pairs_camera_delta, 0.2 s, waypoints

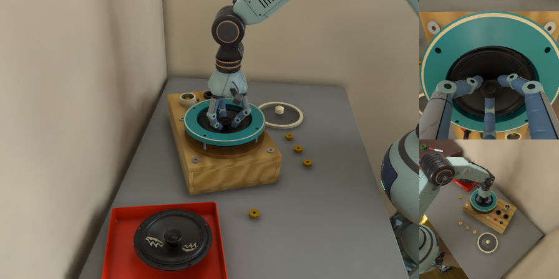R 43 -47 1030, 0 82 58, -95 -17 24, 29, tips 0 -20 146, 20 13 146, -20 13 146. Base. Camera 688, 1 -82 -58

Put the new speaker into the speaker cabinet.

position x=+2 y=-2 z=-3 rotation rx=-0.4 ry=-0.5 rz=-0.1 grip=-15 thumb thumb_x=+0 thumb_y=+22 thumb_z=-11 index index_x=-37 index_y=-16 index_z=-26 middle middle_x=+38 middle_y=-17 middle_z=-27 | base forward=+0 left=+0 turn_left=+0.0
